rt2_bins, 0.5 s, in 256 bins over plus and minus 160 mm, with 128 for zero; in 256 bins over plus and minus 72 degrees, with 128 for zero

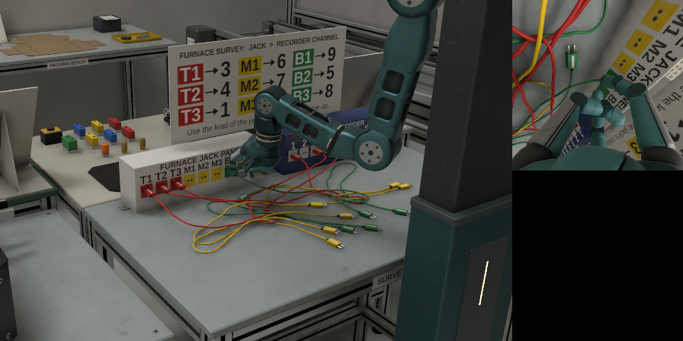R 460 145 72, 70 -1 -72, 72 -2 70, 23, tips 0 29 105, 15 9 154, -11 6 152. Base. Camera -837 1016 730, 76 -53 -39, -56 -82 3

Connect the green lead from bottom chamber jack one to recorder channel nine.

0 115 82 132 131 131 77 217 128 128 129 127 128 126 128 128 128 128 128 128
